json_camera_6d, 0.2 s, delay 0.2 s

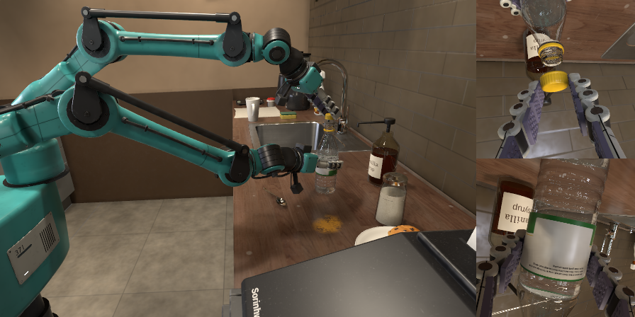R 275 9 905, 76 2 64, -62 -26 74, 64. L 260 -135 840, 66 52 54, -45 -31 84, 30. Camera 447, -4 -93 -36
{"right": {"position": [0.275, 0.009, 0.905], "rotation": [-0.187, 0.964, 0.187, -0.617, -0.264, 0.742], "gripper": 0.064}, "left": {"position": [0.260, -0.135, 0.840], "rotation": [-0.604, 0.796, -0.029, -0.448, -0.309, 0.839], "gripper": 0.030}}

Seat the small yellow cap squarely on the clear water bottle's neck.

{"right": {"position": [0.275, 0.009, 0.905], "rotation": [-0.187, 0.964, 0.188, -0.617, -0.264, 0.742], "gripper": 0.052}, "left": {"position": [0.260, -0.135, 0.840], "rotation": [-0.604, 0.796, -0.029, -0.448, -0.309, 0.839], "gripper": 0.001}}
